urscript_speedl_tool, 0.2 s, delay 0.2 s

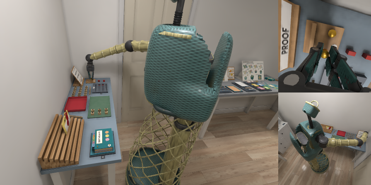R -506 730 1559, 0 100 0, 98 0 19, 18. Base. Camera 1596, 4 50 87, 100 -8 0

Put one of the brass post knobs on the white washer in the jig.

speedl(in_tool([-0.097, 0.015, -0.126, -0.03, 0.01, -0.29]), a=5)
rq_move(254)
set_base([0.000, 0.000, 0.00])
